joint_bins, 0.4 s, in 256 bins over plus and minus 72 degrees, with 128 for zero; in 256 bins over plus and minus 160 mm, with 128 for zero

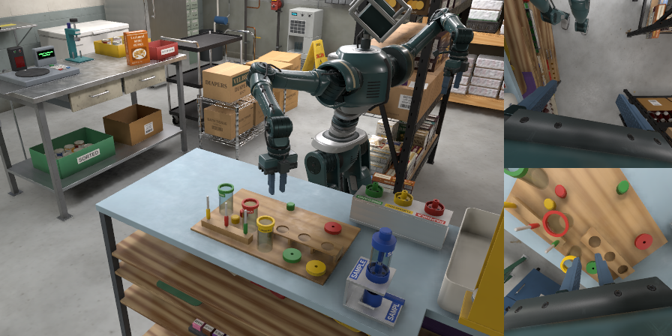R joints 58 115 -76 86 105 -76 -11, 203 -678 190, 0 0 -100, 31 95 1, 26. L joints -15 124 40 129 -51 84 -126, 304 246 351, 0 0 -100, -1 100 0, 110. Torso joints 485. Base. Camera 963 -1516 861, -64 61 -47, 69 73 1

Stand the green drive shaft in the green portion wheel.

130 119 118 91 135 128 100 61 128 128 128 128 128 128 128 255 128 128 128 128
